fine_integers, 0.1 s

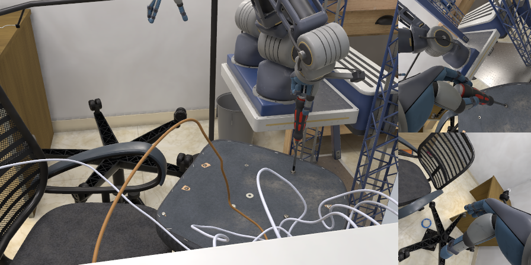R 521 7 951, 0 0 -100, 100 0 0, 81, tips 13 -10 103, 18 89 104, 3 90 105, -11 90 102. L 257 427 851, -1 -5 -100, 20 98 -5, 21, tips 14 -20 104, 21 -52 105, 7 -55 105, -8 -36 47. Camera 651 1224 1289, -16 -84 -51, -98 18 1
52077,745,95140,-22209,-22210,26,8060,1251,-1033,10330,1776,8897,10428,329,8961,10529,-1056,8988,10218,25652,42668,85076,-3224,-31221,754,2066,1379,-2045,10419,2062,-5235,10459,665,-5506,10490,-829,-3650,4724

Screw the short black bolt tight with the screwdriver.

52066,724,95154,-22214,-22218,6,8060,1251,-1032,10330,1776,8897,10428,329,8961,10529,-1056,8988,10219,25742,42503,85103,3071,-31322,751,534,1346,-4234,9724,2001,-5007,10392,476,-3845,9716,-827,-3646,4729
